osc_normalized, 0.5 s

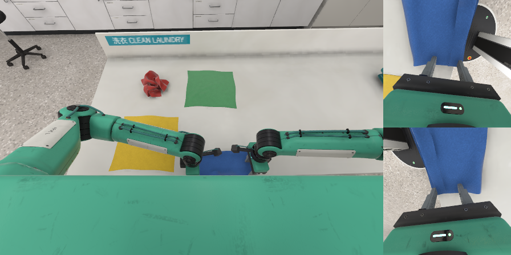R 310 -247 818, -10 -1 -100, 99 2 -10, 54. L 294 -3 818, -10 0 -100, -99 -2 10, 54. Base. Head 0 60. Camera 121 -1 1492, 50 0 -87, 0 -100 0

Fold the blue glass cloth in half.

[-0.294, -0.006, 0.009, 0.000, 0.000, 0.000, 0.03, -0.234, -0.004, 0.015, 0.000, 0.000, 0.000, 0.03, 0.000, 0.000, 0.000, 0.000, 0.000]
